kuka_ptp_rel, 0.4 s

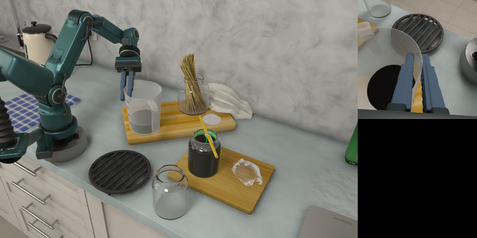R joints -46 36 92 -26 101 -20, 215 26 153, -18 -80 -58, -96 26 -6, 10. Camera 189 -869 657, 18 81 -55, 98 -21 1

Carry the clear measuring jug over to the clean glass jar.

PTP_REL {A1 2.30, A2 -3.59, A3 1.46, A4 -2.23, A5 -2.15, A6 -6.03}
GRIP(24.1)
